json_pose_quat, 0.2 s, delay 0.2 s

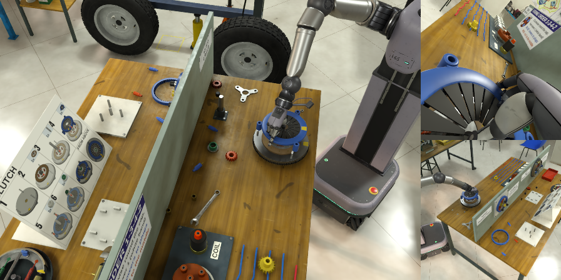R 613 -185 105, 7 12 -99, 99 10 9, 57, tips 14 -7 102, 13 88 104, 5 36 59, -8 34 53. Base. Camera 1463 282 1244, -46 -43 -78, -69 73 0
{"arm": {"position": [0.613, -0.185, 0.105], "rotation": [0.011, -0.667, -0.741, -0.068], "gripper": 0.057, "thumb": [0.014, -0.007, 0.102], "index": [0.013, 0.088, 0.104], "middle": [0.005, 0.036, 0.059], "ring": [-0.008, 0.034, 0.053]}, "base": [0.000, 0.000, 0.000]}

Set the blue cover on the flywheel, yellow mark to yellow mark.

{"arm": {"position": [0.612, -0.186, 0.108], "rotation": [0.015, -0.667, -0.742, -0.065], "gripper": 0.061, "thumb": [0.013, -0.011, 0.103], "index": [0.013, 0.089, 0.104], "middle": [0.005, 0.037, 0.067], "ring": [-0.008, 0.034, 0.054]}}
